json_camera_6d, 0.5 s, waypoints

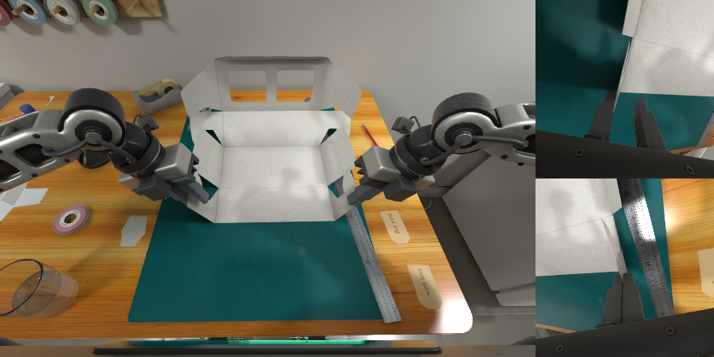R 173 40 451, -35 53 77, 94 19 30, 0. L -141 38 444, 35 53 77, 94 -22 -28, 24. Base. Head 0 54. Camera 1214, 0 -58 -81
{"right": {"position": [0.173, 0.040, 0.451], "rotation": [-0.012, -0.828, 0.560, 0.936, 0.189, 0.298], "gripper": 0.000}, "left": {"position": [-0.141, 0.038, 0.444], "rotation": [-0.020, -0.819, 0.573, 0.936, -0.217, -0.277], "gripper": 0.024}, "base": [0.000, 0.000, 0.000], "head": [-0.002, 0.951]}

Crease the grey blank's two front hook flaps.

{"right": {"position": [0.173, 0.040, 0.452], "rotation": [-0.012, -0.827, 0.563, 0.934, 0.192, 0.301], "gripper": 0.000}, "left": {"position": [-0.084, 0.038, 0.442], "rotation": [-0.041, -0.884, 0.466, 0.987, -0.109, -0.120], "gripper": 0.024}, "base": [0.000, 0.000, 0.000], "head": [-0.001, 0.950]}
